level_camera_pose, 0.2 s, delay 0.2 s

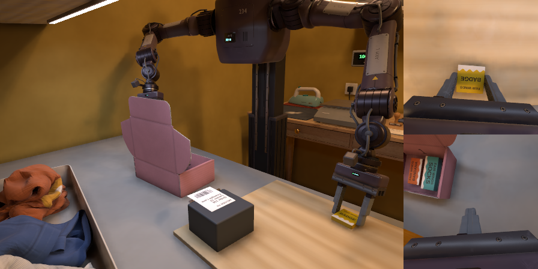R -233 280 1154, -4 93 -36, -88 14 45, 0. L 353 413 615, -26 95 -17, -54 0 84, 54. Base. Camera 442, -1 29 96, 100 4 0
R442570538496593464412514545000 L588603404474595483446500584054 B500500500

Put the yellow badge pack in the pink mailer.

L588602404474595483446500584051
